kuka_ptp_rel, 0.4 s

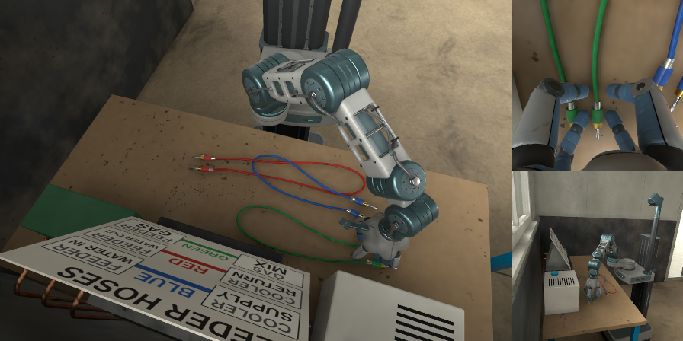R joints 9 -55 44 81 0 55 -88, 550 303 18, 0 0 -100, -68 73 0, 43, tips 0 -31 158, 31 0 158, 0 31 158, -31 0 158. Torso joints 585. Base. Camera 790 71 830, -45 -12 -88, -19 98 -4

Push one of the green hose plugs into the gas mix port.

GRIP(25.0)
SET_thumb({thumb_x 0.0, thumb_y 5.3, thumb_z 0.0})
SET_index({index_x -4.2, index_y 0.0, index_z 0.0})
SET_middle({middle_x 0.0, middle_y -4.2, middle_z 0.0})
SET_ring({ring_x 4.3, ring_y 0.0, ring_z 0.0})
